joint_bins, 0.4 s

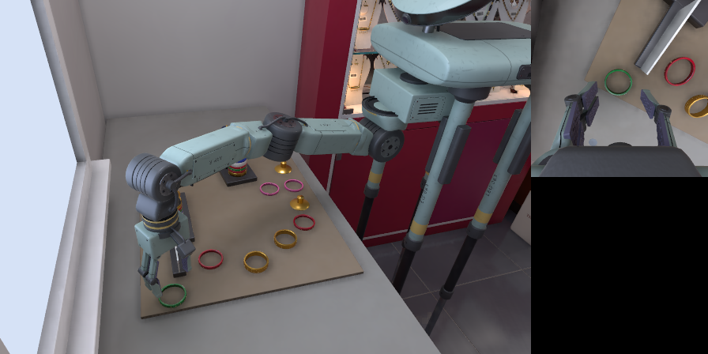R joints -10 105 -96 32 -77 100 -80, 847 306 80, -1 -1 -100, -85 -53 1, 69. Torso joints 616. Base. Camera 811 860 691, -23 -79 -56, -97 25 4

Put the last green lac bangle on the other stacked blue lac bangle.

134 123 127 141 127 120 137 147 128 128 128 128
